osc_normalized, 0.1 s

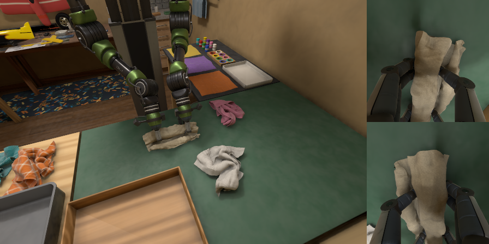R 467 -34 17, 0 0 -100, -100 1 0, 20, tips 0 -19 145, 12 18 147, -12 18 146. L 465 99 17, 0 0 -100, 100 1 0, 20, tips 0 19 145, 12 -18 146, -12 -18 147. Base. Camera 986 -65 600, -68 21 -70, 32 95 -4

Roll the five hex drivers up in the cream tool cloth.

[0.000, 0.000, 0.000, 0.000, 0.000, 0.000, 0.84, 0.000, 0.025, -0.006, 0.000, -0.025, -0.006, 0.000, -0.019, -0.006, 0.000, 0.000, 0.000, 0.000, 0.000, 0.000, 0.84, 0.000, -0.025, -0.006, 0.000, 0.019, 0.000, 0.000, 0.019, -0.006, 0.000, 0.000, 0.000]
